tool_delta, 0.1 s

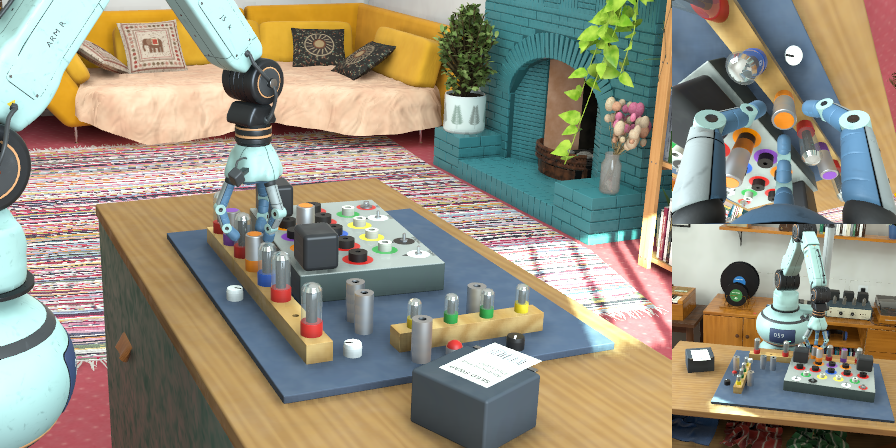R -127 536 1620, 0 100 0, -73 0 68, 48, tips 0 -31 146, 28 16 147, -28 16 146. Base. Camera 646, 0 31 95, 100 -1 0

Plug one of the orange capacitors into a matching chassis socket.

R500500514500500500499t500500500i500500500m500500500 B500500500
